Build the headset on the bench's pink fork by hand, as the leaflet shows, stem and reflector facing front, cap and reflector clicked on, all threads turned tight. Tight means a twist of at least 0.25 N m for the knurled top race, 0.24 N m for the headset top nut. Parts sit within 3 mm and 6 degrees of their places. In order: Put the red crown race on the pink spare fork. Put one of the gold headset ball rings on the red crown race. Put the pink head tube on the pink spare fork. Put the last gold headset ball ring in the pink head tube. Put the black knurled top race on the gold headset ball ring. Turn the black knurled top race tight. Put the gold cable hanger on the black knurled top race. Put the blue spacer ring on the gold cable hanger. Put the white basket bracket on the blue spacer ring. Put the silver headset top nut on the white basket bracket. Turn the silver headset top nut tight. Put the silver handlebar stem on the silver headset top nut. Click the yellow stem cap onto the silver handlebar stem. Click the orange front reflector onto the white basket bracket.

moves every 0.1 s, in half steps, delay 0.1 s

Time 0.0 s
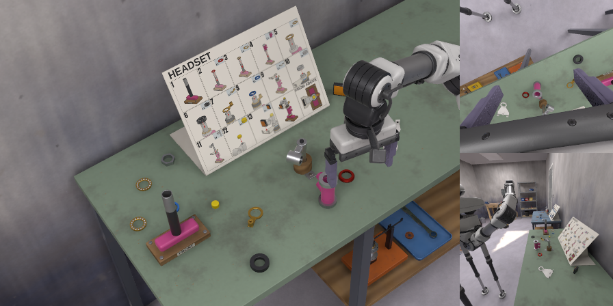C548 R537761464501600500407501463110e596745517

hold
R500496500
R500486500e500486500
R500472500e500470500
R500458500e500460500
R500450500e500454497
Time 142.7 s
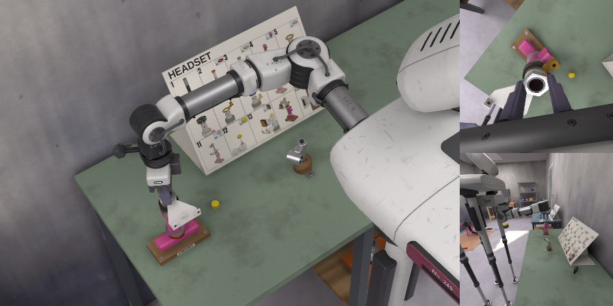C548 R435804491500600500502499600033e516746530

R499500501500560500500
R499500501500560500500
R499500501500562500500
R499500501500562500500
R499500501500562500500
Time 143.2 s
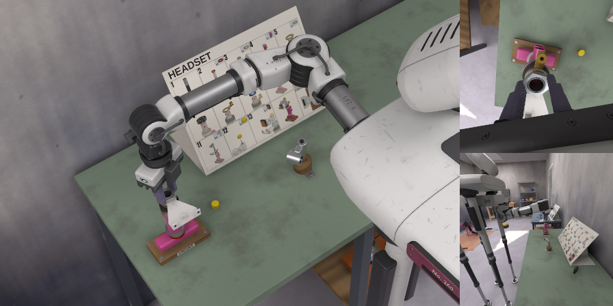C548 R435804491501600500556499583033e516745529

R499500501500562500500
R499500501500560500500
R499500501500550500500
R499500501500538500500
R500500503500522500500
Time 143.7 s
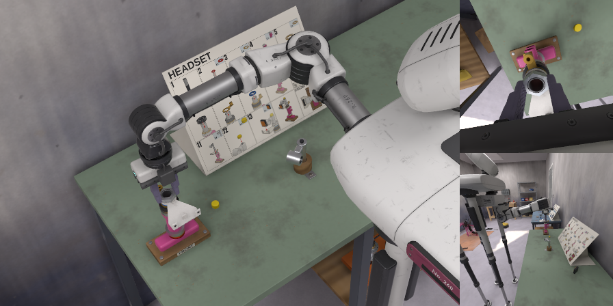C548 R435804491501600500589499546033e516742529

hold
hold
R499500501500506500517
hold
hold
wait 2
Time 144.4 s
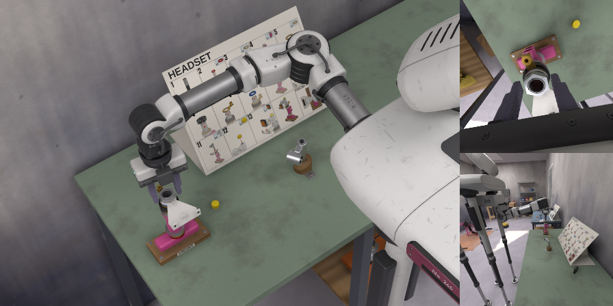C548 R435804491501600500591499541050e516741529

hold
hold
hold
R501476501500500500497
R510452507500502500500
R545452528500514500500
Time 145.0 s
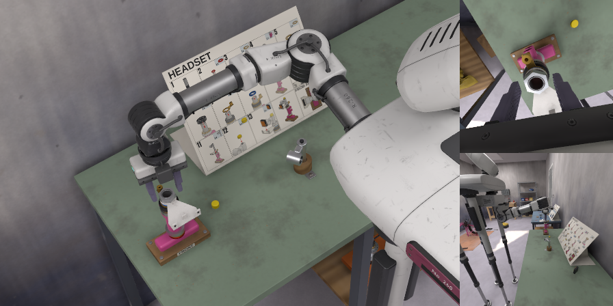C548 R435801492501600500592499540050e516740529

R579468553500524500500
R600488566500530500500
R605502569500532500500
R607512567500532500500
R607518567499532499500e621510515
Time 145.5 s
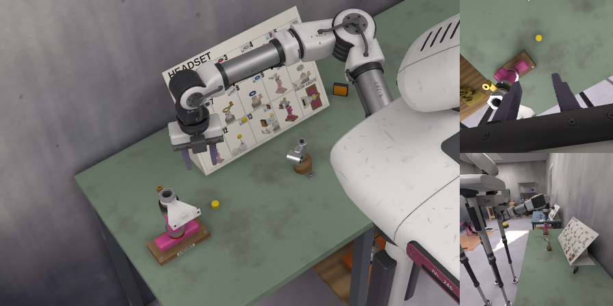C548 R458796507500600500599500516047e540734535

R605522569499532499500
R604526570499532499500
R604530568500532500500
R603532566501532499500
R603536566501530499500
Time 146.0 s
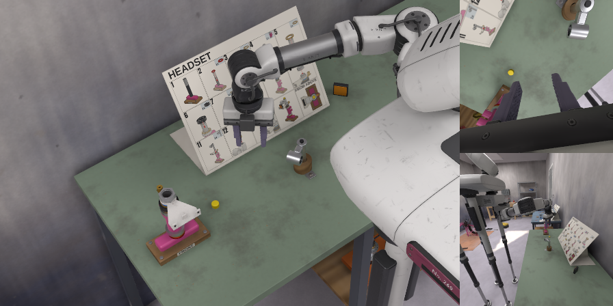C548 R484802525500600499599500488047e573737537

R600540566500530500500
R597548564499530499500
R587550557500526500500e570528472
R561548541501518499500e546528483
R536540523501510499500
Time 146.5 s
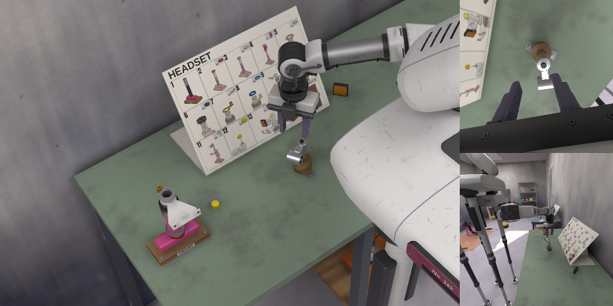C548 R512815544500600499592500460047e598742530

R513524510
R503508503500502500500
R500500500
hold
R499502499501500499500
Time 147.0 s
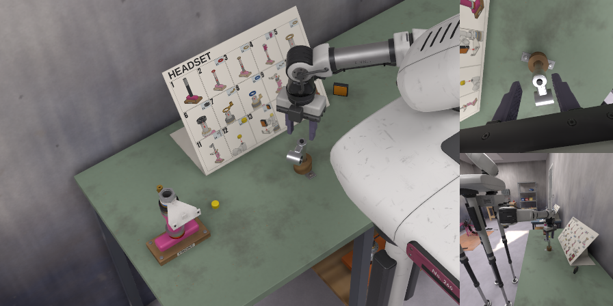C548 R515819546500600499590499456047e601745529

R500510492506500497500
R500520486510502493500
R501528490
R500532497
R501532501
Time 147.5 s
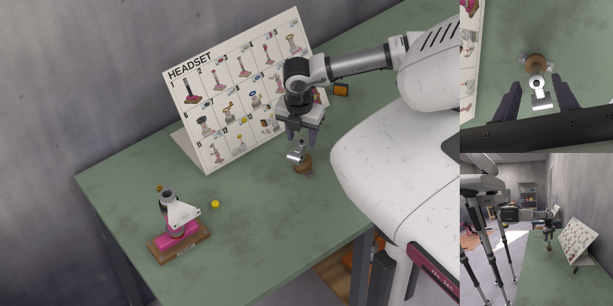C548 R515823544504600504590498456047e599745530

R501528501501500501500
R501516501
hold
R500500500
R500500500500500500460
R500500500500500500460
R500500500500500500460
hold
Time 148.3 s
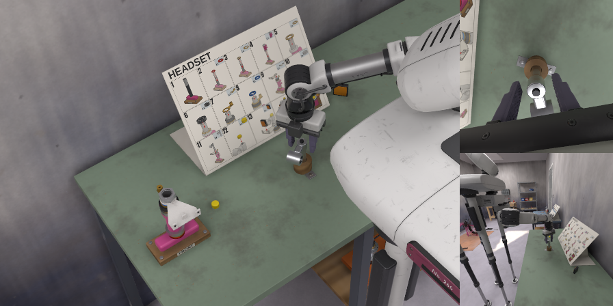C548 R515829544503600505590499456047e599748530

hold
R500500500500500500468
hold
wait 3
R499480499
R499460499
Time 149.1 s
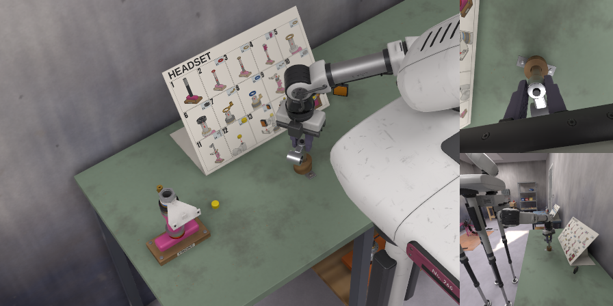C548 R515829544503600505590499456025e599748530

R499448499
R497442497
R488436492500496500500
R474434484500490500500
R448432468497480500500
